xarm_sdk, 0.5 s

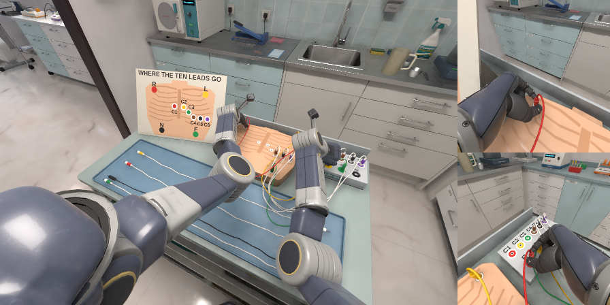R 723 -43 92, 53 20 -82, 35 -94 0, 1, tips 14 34 125, 16 56 125, 6 44 65, -10 43 58, -22 41 52. L 797 296 67, 46 -39 -80, -64 -77 1, 5, tips 16 -33 124, 16 -60 125, 7 -45 63, -10 -43 56, -22 -42 51. Base. Camera 108 38 617, 63 31 -71, 45 -90 0
right.set_servo_cartesian([723.1, -42.7, 92.4, -180.0, -34.7, 20.4])
right.set_gripper_position(7)
right.move_thumb(14.5, 34.3, 124.6)
right.move_index(16.4, 56.1, 125.0)
right.move_middle(6.4, 44.1, 64.8)
right.move_ring(-9.9, 42.6, 57.6)
right.move_little(-21.6, 41.1, 52.2)
left.set_servo_cartesian([797.0, 296.4, 66.8, 179.4, -36.7, -39.2])
left.set_gripper_position(41)
left.move_thumb(16.0, -32.9, 124.1)
left.move_index(16.1, -59.9, 125.3)
left.move_middle(6.9, -45.3, 63.2)
left.move_ring(-10.2, -43.2, 56.2)
left.move_little(-22.1, -42.1, 51.2)
base.move(0.0, 0.0, 0.0)

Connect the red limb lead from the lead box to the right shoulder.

right.set_servo_cartesian([722.7, -42.8, 92.6, -180.0, -34.7, 20.4])
right.set_gripper_position(4)
right.move_thumb(15.9, 41.1, 122.7)
right.move_index(17.1, 49.7, 122.9)
right.move_middle(6.4, 44.1, 65.0)
right.move_ring(-10.0, 42.8, 57.0)
right.move_little(-21.3, 41.1, 52.2)
left.set_servo_cartesian([796.7, 296.1, 78.7, 179.4, -36.7, -39.2])
left.set_gripper_position(65)
left.move_thumb(15.0, -30.8, 124.1)
left.move_index(15.5, -62.1, 125.4)
left.move_middle(6.4, -42.9, 71.2)
left.move_ring(-10.2, -39.9, 63.3)
left.move_little(-21.1, -39.1, 56.1)
base.move(-0.2, -0.1, 0.0)
